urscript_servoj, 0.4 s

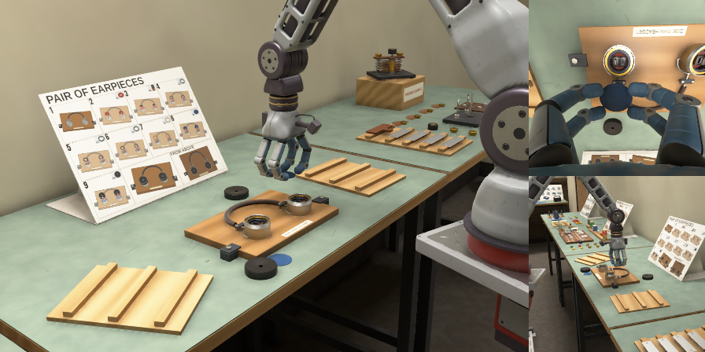R joints 77 32 114 -1 34 -95, 389 -493 906, -1 -1 -100, 94 33 -1, 30, tips 18 -24 130, 18 22 130, -18 22 130, -18 -24 131. Torso joints 428. Camera 1047 502 1336, -49 -80 -34, -85 53 -2
servoj([1.3376, 0.5589, 1.9829, -0.0150, 0.5921, -1.6632])
rq_move(194)
set_thumb([0.018, -0.024, 0.130])
set_index([0.018, 0.022, 0.130])
set_middle([-0.018, 0.022, 0.130])
set_ring([-0.018, -0.024, 0.131])
set_torso([0.428])

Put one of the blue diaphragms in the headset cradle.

servoj([1.3356, 0.5450, 2.0352, -0.0032, 0.5593, -1.6710])
rq_move(198)
set_index([0.018, 0.019, 0.129])
set_middle([-0.018, 0.019, 0.129])
set_ring([-0.018, -0.019, 0.129])
